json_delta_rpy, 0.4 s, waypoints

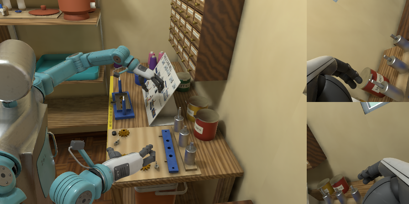R 444 -197 1147, 17 90 -40, 98 -18 2, 96, tips 15 -12 123, 21 106 124, 4 106 125. L 615 257 1079, 37 1 -93, -73 62 -28, 61, tips 15 -9 125, 24 -84 125, 6 -85 125. Base. Camera 393 -677 1616, 20 82 -54, 98 -22 3

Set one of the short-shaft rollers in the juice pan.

{"right": {"position": {"x": -0.5, "y": -0.1, "z": 0.6}, "rotation": {"roll": 0.0, "pitch": -0.1, "yaw": 0.0}}, "left": {"position": {"x": 77.4, "y": -126.7, "z": -28.1}, "rotation": {"roll": 10.1, "pitch": 5.1, "yaw": -15.3}, "grip": 0.64, "thumb": {"thumb_x": 0.1, "thumb_y": 0.4, "thumb_z": 0.0}, "index": {"index_x": 0.0, "index_y": -0.2, "index_z": 0.0}, "middle": {"middle_x": 0.0, "middle_y": -0.2, "middle_z": 0.0}}, "base": {"forward": 0.1, "left": 0.1, "turn_left": 0.0}}
